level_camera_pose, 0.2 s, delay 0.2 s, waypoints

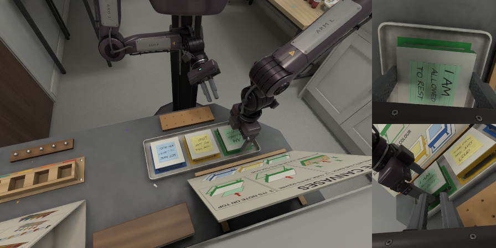R 108 506 464, 34 43 -84, -80 60 -2, 17. L 199 579 346, -1 100 0, 28 0 -96, 99. Base. Camera 1415, 2 83 56, 100 -2 0
R527626366534543416420560498017 L550645337499600500528500404099 B500500500

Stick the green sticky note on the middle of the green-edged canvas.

R527627366534542416420560498017 L550643337500600500528500404090
